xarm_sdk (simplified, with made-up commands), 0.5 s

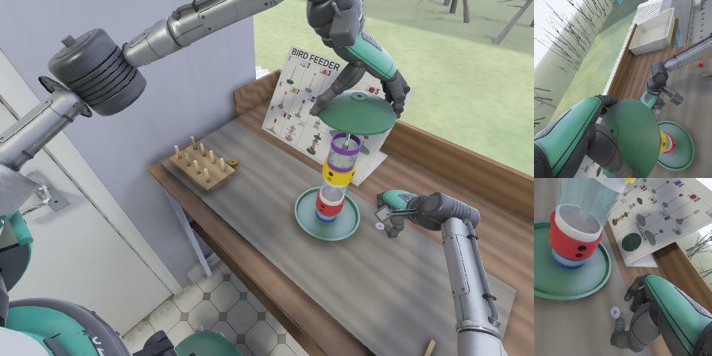R 654 -131 976, 0 0 -100, 71 71 0, 19, tips 17 23 106, 17 71 108, 6 43 74, -10 40 66, -22 39 60. L 583 -8 1281, 1 8 -100, -71 71 5, 96, tips 15 26 116, 21 -117 117, 4 -117 119, -12 -112 120, -29 -109 99. Base. Camera 200 -159 1538, 48 47 -74, 69 -73 -1
right.set_servo_cartesian([654.1, -131.5, 975.5, -179.9, -0.1, 135.0])
right.set_gripper_position(164)
right.move_thumb(16.5, 23.4, 106.4)
right.move_index(16.8, 70.6, 107.8)
right.move_middle(6.1, 43.3, 74.3)
right.move_ring(-9.9, 40.1, 66.1)
right.move_little(-21.5, 39.0, 60.0)
left.set_servo_cartesian([583.5, -8.3, 1280.5, 177.2, 3.8, -135.2])
left.set_gripper_position(850)
left.move_thumb(14.8, 26.1, 116.3)
left.move_index(21.5, -116.6, 117.5)
left.move_middle(4.4, -116.9, 119.3)
left.move_ring(-12.3, -111.8, 119.5)
left.move_little(-28.5, -109.1, 98.8)
base.move(0.0, 0.0, 0.0)

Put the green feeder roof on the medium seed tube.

right.set_servo_cartesian([654.1, -131.4, 975.6, -179.9, -0.1, 135.0])
right.set_gripper_position(166)
right.move_thumb(16.6, 23.3, 105.7)
right.move_index(16.4, 70.7, 107.8)
right.move_middle(6.1, 43.4, 74.7)
right.move_ring(-9.8, 40.2, 66.6)
right.move_little(-21.3, 39.8, 59.5)
left.set_servo_cartesian([583.1, -8.5, 1276.0, 177.5, 3.5, -135.2])
left.move_thumb(10.1, 7.9, 122.4)
left.move_index(19.4, -100.5, 122.8)
left.move_middle(5.5, -106.6, 121.6)
left.move_ring(-11.4, -102.5, 122.5)
left.move_little(-28.5, -109.0, 98.8)
base.move(0.0, 0.1, 0.0)
